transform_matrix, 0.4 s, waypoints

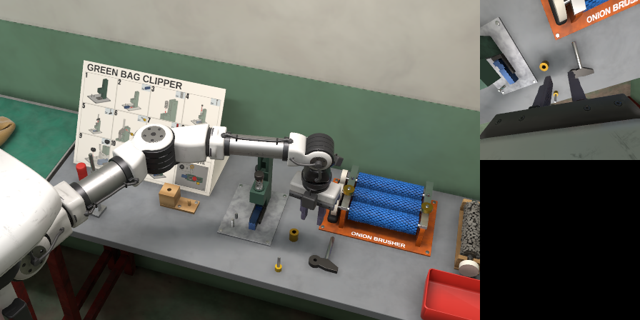R 808 -350 114, 4 0 -100, 15 -99 0, 31. Base. Camera -159 -794 1291, 60 41 -69, 57 -82 1
matrix: 0.988 0.146 0.039 0.808 0.146 -0.989 0.003 -0.350 0.039 0.003 -0.999 0.114; gripper: 0.031
base: 0.000 0.000 0.000

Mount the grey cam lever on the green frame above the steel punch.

matrix: 0.959 0.283 -0.024 0.812 0.283 -0.959 0.000 -0.405 -0.023 -0.006 -1.000 0.045
